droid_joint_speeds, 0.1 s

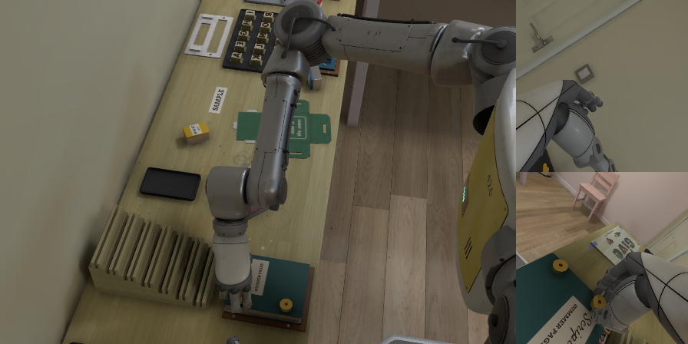R joints 70 39 -92 111 81 -36 -19, 494 30 50, 0 -1 -100, -20 98 -1, 16, tips 16 34 134, 26 67 136, 7 66 135, -11 47 60. L joints 2 94 -47 139 -59 -66 -138, 486 332 370, 79 -60 12, -61 -79 -2, 104, tips 9 10 133, 25 -112 135, 6 -113 135, -11 -113 131. Torso joints 774. Base. Camera 360 665 1176, 10 -64 -76, -98 -17 1

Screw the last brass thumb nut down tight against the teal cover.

[-0.92, -0.08, 0.64, 0.33, -2.04, -0.95, 2.34, 1.00, 0.000, 0.000, 0.000, 0.000, 0.000, 0.000, 0.000, 0.000, 0.000, 0.000, 0.000, 0.000, -0.02, 0.02, 0.00, -0.01, -0.02, 0.00, 0.04, 0.00, 0.000, 0.000, 0.000, 0.000, 0.000, 0.000, 0.000, 0.000, 0.000, 0.000, 0.000, 0.000, 0.003, 0.000, 0.000, 0.00]
